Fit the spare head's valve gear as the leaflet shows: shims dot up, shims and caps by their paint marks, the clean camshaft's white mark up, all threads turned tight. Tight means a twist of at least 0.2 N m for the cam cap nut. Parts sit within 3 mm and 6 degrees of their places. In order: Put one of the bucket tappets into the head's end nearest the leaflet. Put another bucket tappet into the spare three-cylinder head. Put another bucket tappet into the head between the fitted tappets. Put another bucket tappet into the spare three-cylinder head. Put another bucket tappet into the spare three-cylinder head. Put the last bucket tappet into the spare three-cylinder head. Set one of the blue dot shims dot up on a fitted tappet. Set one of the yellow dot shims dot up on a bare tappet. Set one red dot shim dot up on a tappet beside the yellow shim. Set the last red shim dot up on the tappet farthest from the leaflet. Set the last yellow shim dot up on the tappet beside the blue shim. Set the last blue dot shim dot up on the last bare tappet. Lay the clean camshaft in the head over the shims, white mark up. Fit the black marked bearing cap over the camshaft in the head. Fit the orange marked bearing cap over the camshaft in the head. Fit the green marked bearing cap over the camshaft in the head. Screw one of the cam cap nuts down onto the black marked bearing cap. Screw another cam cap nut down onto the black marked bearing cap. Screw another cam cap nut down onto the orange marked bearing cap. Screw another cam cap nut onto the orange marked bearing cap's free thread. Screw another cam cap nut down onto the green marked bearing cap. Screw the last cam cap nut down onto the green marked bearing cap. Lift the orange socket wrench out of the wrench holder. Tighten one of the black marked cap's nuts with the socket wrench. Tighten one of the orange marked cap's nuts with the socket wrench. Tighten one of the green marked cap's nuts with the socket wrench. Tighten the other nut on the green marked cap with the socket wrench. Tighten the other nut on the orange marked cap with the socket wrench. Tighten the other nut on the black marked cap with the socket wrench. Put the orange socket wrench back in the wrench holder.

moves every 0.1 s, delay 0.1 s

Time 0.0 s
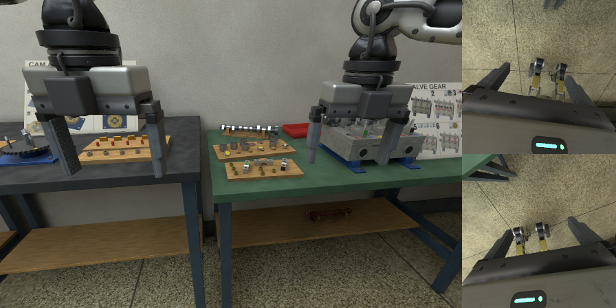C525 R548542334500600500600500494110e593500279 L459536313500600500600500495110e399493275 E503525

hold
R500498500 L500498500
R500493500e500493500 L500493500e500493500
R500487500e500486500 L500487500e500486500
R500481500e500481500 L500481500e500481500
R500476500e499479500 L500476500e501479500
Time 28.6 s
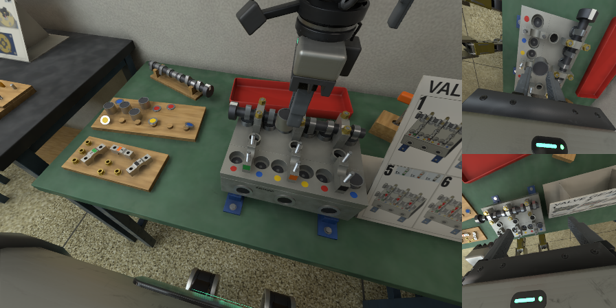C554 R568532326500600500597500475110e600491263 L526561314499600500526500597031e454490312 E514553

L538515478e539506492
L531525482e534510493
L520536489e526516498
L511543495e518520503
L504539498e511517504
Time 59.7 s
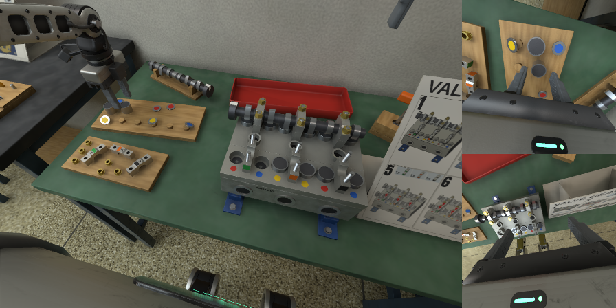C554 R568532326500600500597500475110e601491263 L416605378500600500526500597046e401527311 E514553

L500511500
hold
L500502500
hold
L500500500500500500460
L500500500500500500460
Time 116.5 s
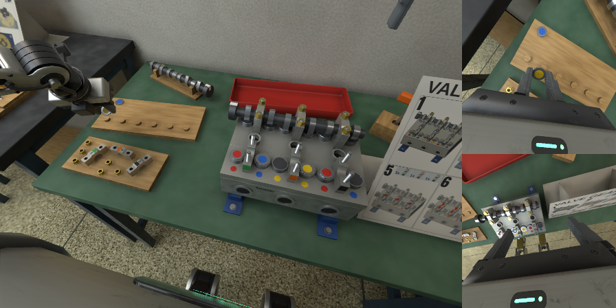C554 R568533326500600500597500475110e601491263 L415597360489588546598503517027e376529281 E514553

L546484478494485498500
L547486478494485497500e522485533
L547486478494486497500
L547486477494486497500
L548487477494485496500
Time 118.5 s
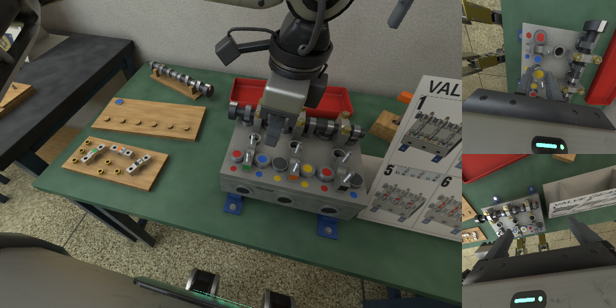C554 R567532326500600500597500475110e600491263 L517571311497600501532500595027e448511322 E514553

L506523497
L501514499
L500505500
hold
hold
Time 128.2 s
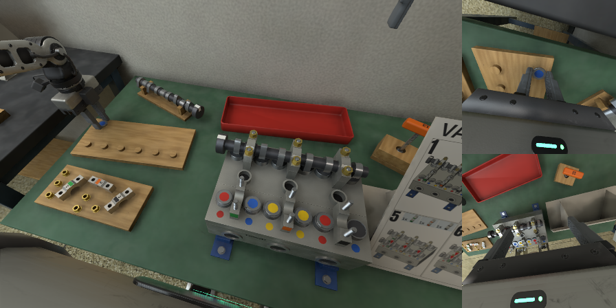C554 R568532326500600500597500475110e600491263 L400616365510599497525500597026e389535299 E514553

hold
L502487499
L505472497
L512463493
L520462487
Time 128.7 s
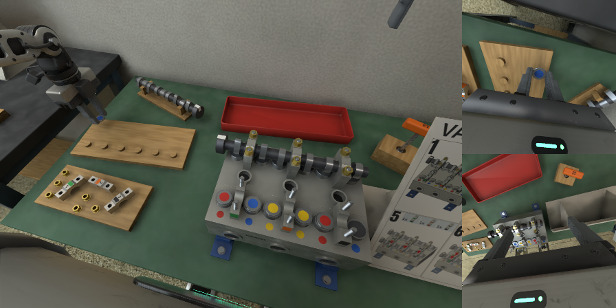C554 R568532326500600500597500475110e600491263 L402608365510599498525500597026e387533298 E514553

L530465482
L537469479
L542475476
L544479475
L545483474
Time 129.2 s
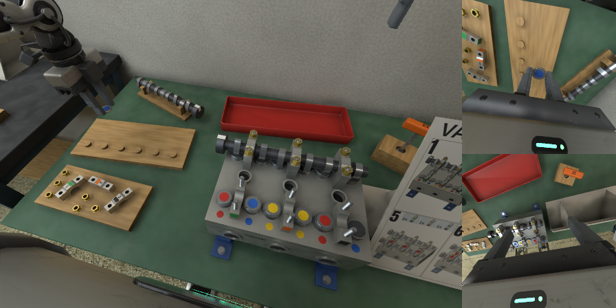C554 R568532326500600500597500475110e600491263 L420591354510599498525500597026e382529291 E514553

L546485473e503494503
L547487473e504494506
L548488473e507495510
L548489473e509494513
L547489473e514492517
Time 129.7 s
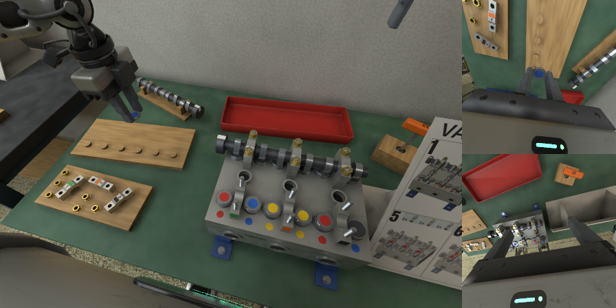C554 R568532326500600500597500475110e600491263 L445584339510599498525500597026e384526293 E514553

L547489473
L547489473
L547489473
L547489473
L547489473e534487525
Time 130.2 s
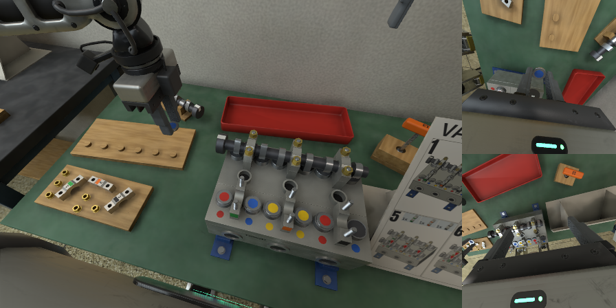C554 R568532326500600500597500475110e600491263 L470577324510599497525500597026e394522304 E514553

L547489473e538484524
L547489473
L547489473
L547489473
L547489473
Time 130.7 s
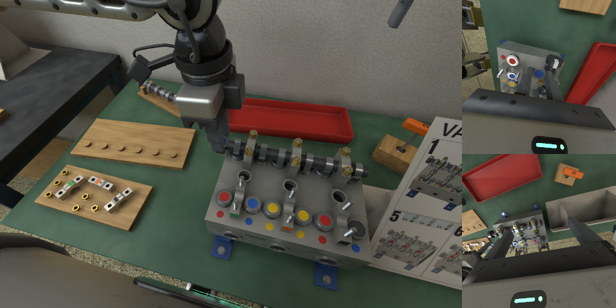C554 R568532326500600500597500475110e600491263 L496571309510599497525500597026e416514317 E514553

L547489473
L547489473e554485504
L547490473
L547492473
L548495473
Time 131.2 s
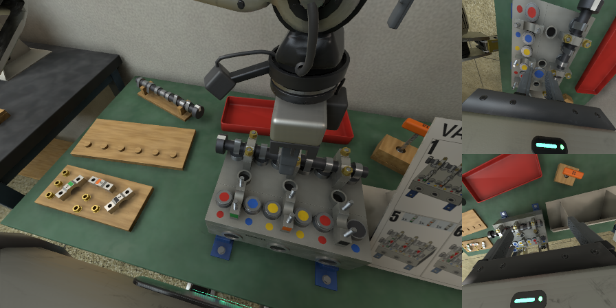C554 R568532326500600500597500475110e600491263 L521566295510599497525500597026e445507321 E514553

L548499473
L546506473
L542514475
L532524481
L522531488
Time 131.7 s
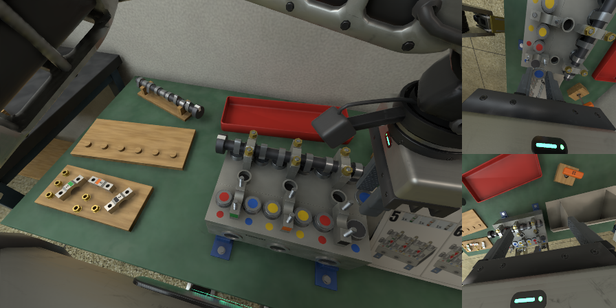C554 R568532326500600500597500475110e600491263 L545569280510600497525500597026e474507315 E514553

L511531495
L504526499
L501515500
L500505500
hold
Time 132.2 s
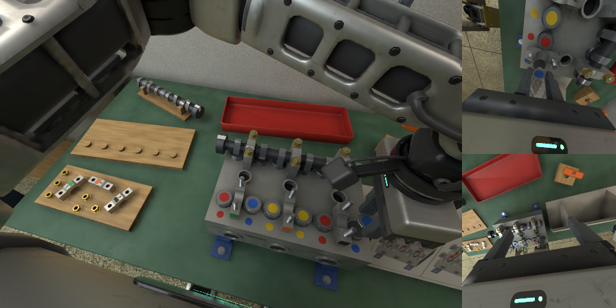C554 R568532326500600500597500475110e600491263 L550582278510599497525500597026e481514313 E514553

hold
L500508500
L500515500
L500516500
L500513500501500500500
L500510500
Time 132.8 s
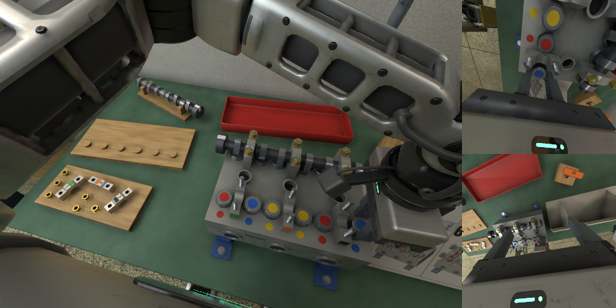C554 R568532326500600500597500475110e600491263 L550587278510599497525500597026e482516313 E514553

L500507500
hold
L500503500
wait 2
L500502500
L500501500
L500502500
hold
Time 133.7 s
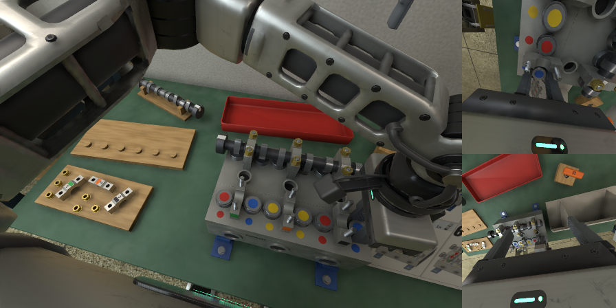C554 R568532326500600500597500475110e601491263 L550589278510599498525499597026e483517313 E514553

L500503500
hold
hold
L499502500
L499501500
L499502500
hold
L500503500
hold
hold
L499502500
L499501500
hold
L500503500
hold
hold
hold
L500502500
L500501500
hold
L500503501
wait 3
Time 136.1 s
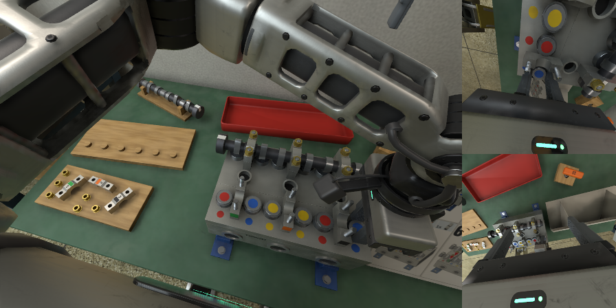C554 R568532326500600500597500475110e601491263 L550589278510599498525499597026e483518313 E514553

L500501501
L499499501
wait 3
L501501500
L501502500
hold
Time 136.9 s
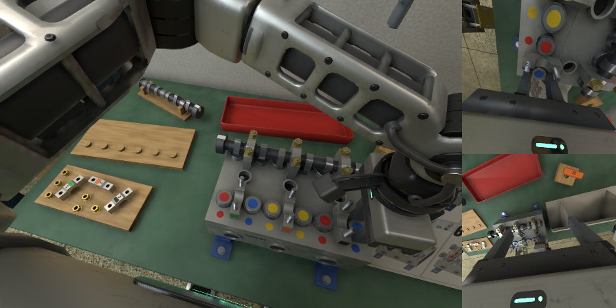C554 R568532326500600500597500475110e601491263 L550589278510599498525499597026e482517313 E514553

hold
L500501499
hold
hold
hold
L500500500
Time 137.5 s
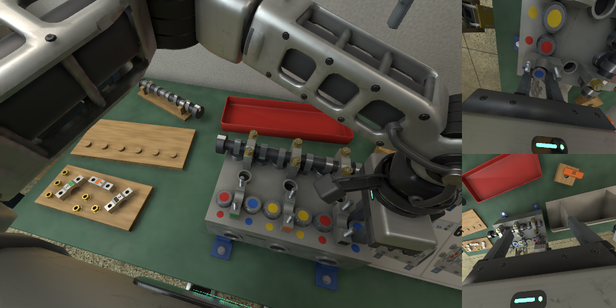C554 R568532326500600500597500475110e600491263 L550589278510599498525499597026e483517313 E514553

hold
hold
L500500500500500500511
hold
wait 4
L500486500
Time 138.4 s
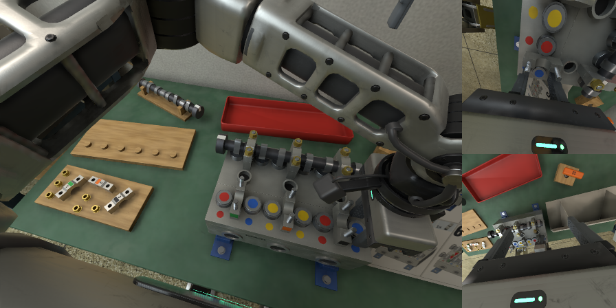C554 R568532326500600500597500475110e600491263 L550589278510599498525499597037e483517313 E514553

L499472501500498500500
L497465504500491500500e492477499
L493464509500484501500
L488466517500480501500
L482472525500478501500
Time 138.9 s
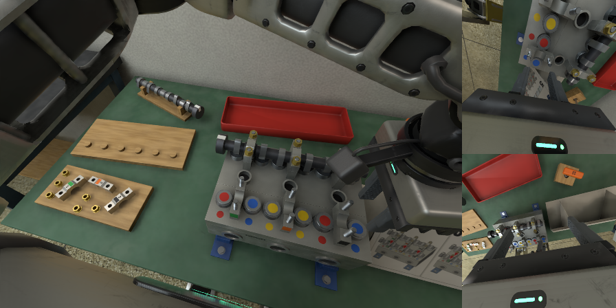C554 R568533326500600500597500475110e600491263 L548574281510600500509499600037e479509313 E514553

L477480532500477501500
L474488536500477501500
L471497540499476501500
L469502543499474501500
L469507544500473501500
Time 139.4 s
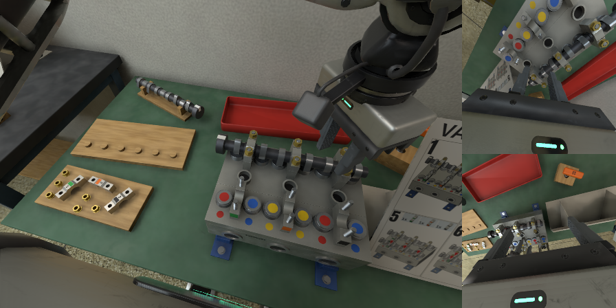C554 R568533326500600500597500475110e601491263 L534566300508600503465500594037e463503317 E514553

L469510543500473501500
L469513542499474501500
L469514542499474501504
L470515542500474501500
L470516542500474501500
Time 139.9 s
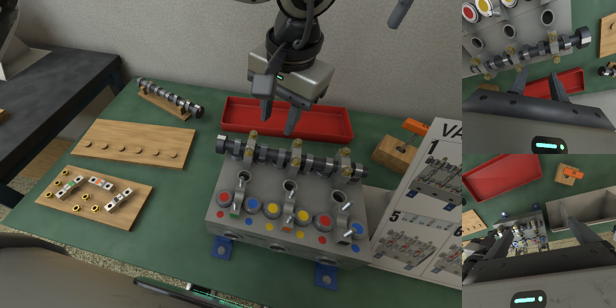C554 R568533326500600500597500475110e601491263 L518572323504600504424500565041e445506321 E514553

L469517541499473501500
L469517541499473501500e481507500
L469517540500474501500
L469516540500474500500
L467516539499474500500
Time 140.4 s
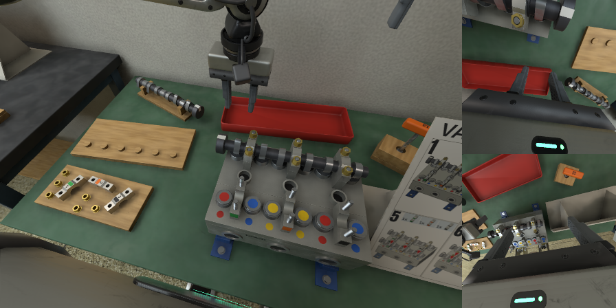C554 R568532326500600500597500475110e600491263 L501581345501600504402500521041e434510321 E514553

L466517539499474500500
L466517538499473500500
L466517537499473500500
L465516536500474500500
L464516535500474500500
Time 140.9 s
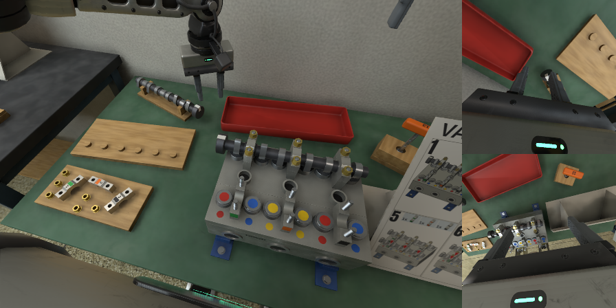C554 R568532326500600500597500475110e601491263 L482591366499600502404500471041e428518322 E514553

L461516532500474500500
L459516530499474500500
L458516528499474499500
L460515525500475499500
L467512520501481500500
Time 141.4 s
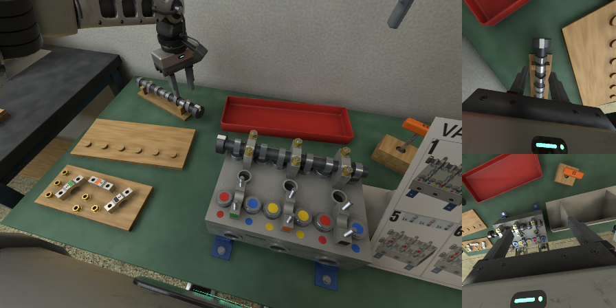C554 R568532326500600500597500475110e601491263 L461599382500600500429500429041e426526322 E514553

L477509514500488500500
L489504508500494500500
hold
hold
L500500500
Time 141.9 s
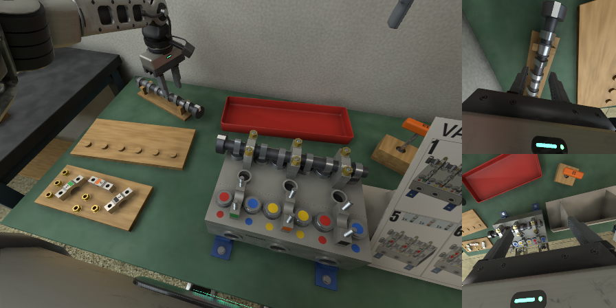C554 R568532326500600500597500475110e601491263 L453602388500600500442500419041e427530322 E514553

L499502500
L498511501
L498521501
L499524500
L500520500
